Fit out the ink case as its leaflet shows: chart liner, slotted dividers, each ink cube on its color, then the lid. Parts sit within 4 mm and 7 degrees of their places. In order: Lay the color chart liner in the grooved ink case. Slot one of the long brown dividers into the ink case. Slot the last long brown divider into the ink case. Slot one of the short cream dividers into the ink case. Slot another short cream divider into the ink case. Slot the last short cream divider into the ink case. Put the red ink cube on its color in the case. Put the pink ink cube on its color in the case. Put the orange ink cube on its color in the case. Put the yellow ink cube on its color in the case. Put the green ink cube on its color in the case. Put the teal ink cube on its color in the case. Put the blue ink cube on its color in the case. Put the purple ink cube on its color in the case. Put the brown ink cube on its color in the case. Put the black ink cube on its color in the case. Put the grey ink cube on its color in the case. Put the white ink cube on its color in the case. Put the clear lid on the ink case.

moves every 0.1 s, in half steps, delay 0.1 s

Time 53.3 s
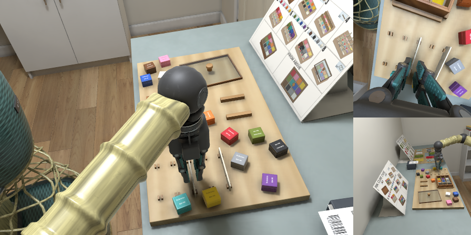C545 R494653360499600500599501513016e421605265

R500500500
R500502500
R498514500
R498526500
R500530500
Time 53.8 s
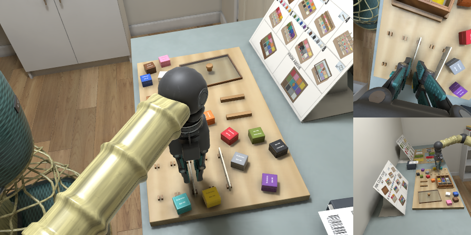C545 R494655360499600500599501513016e421605265

R500526502
R499518502
R498512500
hold
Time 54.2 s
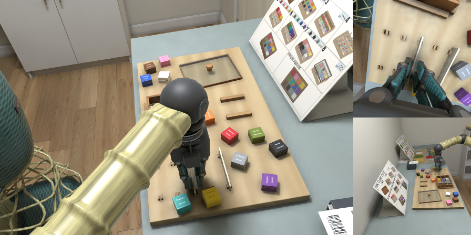C545 R494661360499600500599501513016e421607265

hold
R500498502500498500484
hold
hold
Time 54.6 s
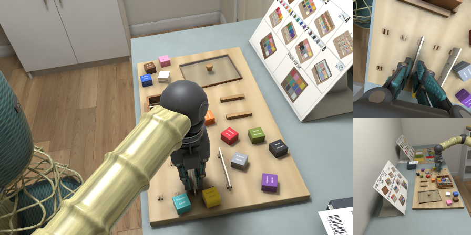C545 R494661360499600500599501513016e421607265

hold
hold
hold
R498488500
R498476500
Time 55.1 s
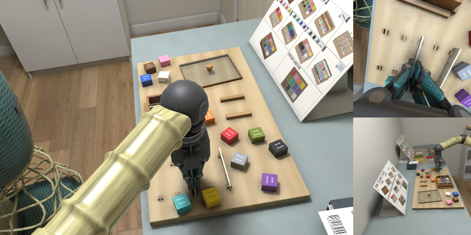C545 R494661360499600500599501514002e421607265

R498460500
R497448507500502500500
R492446527500516500500
R483452549498530500500
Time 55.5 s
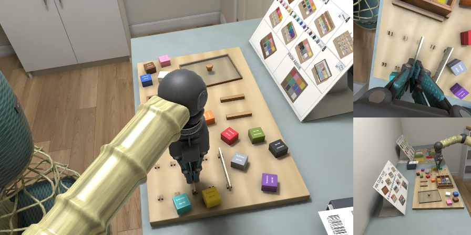C545 R493654360499600500599501513002e421605265

R479464567498542500500e528462530
R477476575500550500500e530466532
R475488576502556500500
R473492578502558500500
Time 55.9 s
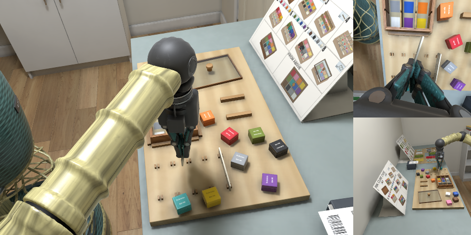C545 R489646373500600499599500483002e427597272

R472494581502556500500
R474498580500556500500
R473502578502556500500
R473506576502556500500
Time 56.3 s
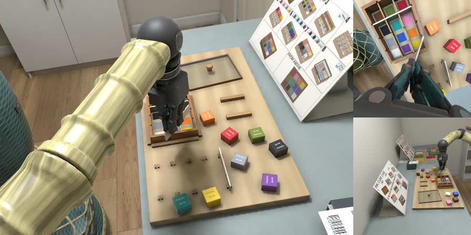C545 R484645390500600499582499443002e434587282

R474512574502558501500
R477518569502556501500e528470551
R480520556500556500500e525478544
R485520542500556500500
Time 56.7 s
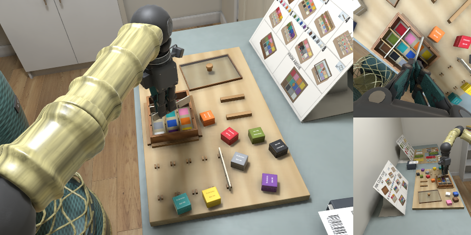C545 R479647406500600499552500415002e440578293

R492518527502546500500
R495514514502536500500
R497510505500520500500
hold
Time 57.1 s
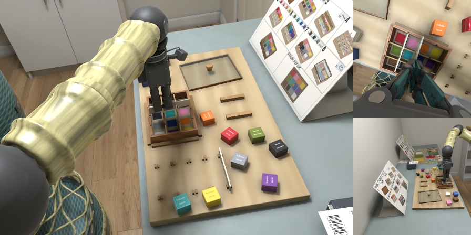C545 R476651413500600499519499402002e443575299

hold
hold
hold
hold
R498504500502504500500
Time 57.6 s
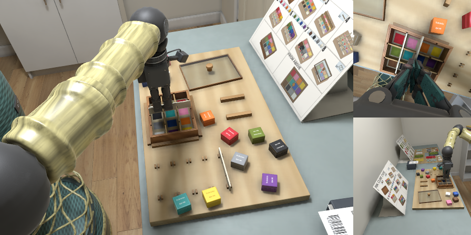C545 R476652413500600499516499401002e443575299

R498508499502508500500
R500508498
R500506500
R499502502
